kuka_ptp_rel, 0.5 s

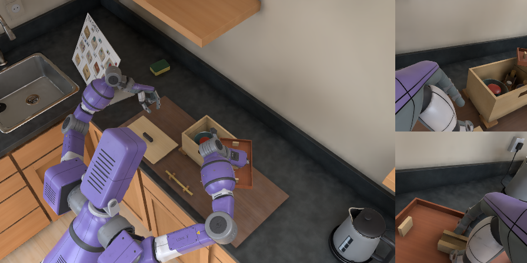R joints 143 37 -94 94 70 -91 110, 621 -152 199, 23 24 -94, 66 -75 -3, 21, tips 15 30 124, 23 65 125, 6 66 125, -10 42 56. L joints 98 58 -26 89 95 -89 30, 543 267 234, -10 -58 -81, -99 17 0, 14, tips 15 -26 124, 15 -67 126, 6 -43 74, -10 -40 66. Torso joints 382. Base. Camera -142 -720 1596, 43 44 -79, 72 -69 1

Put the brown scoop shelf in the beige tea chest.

R: PTP_REL {A1 -3.64, A2 -5.04, A3 4.32, A4 -7.14, A5 3.57, A6 9.66, A7 -18.73}
R: GRIP(6.1)
L: GRIP(14.1)
